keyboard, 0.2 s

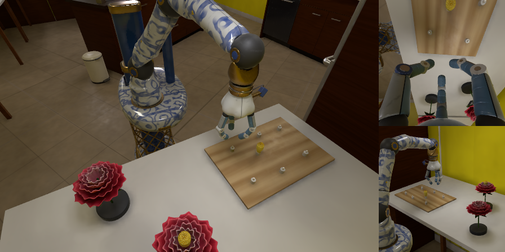R 121 441 434, 0 100 -1, 2 -1 -100, 36, tips 0 -26 146, 22 13 146, -23 13 146. Base. Camera 619, -2 69 73, 100 3 0

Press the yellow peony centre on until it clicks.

> d41 f14 w16 q7
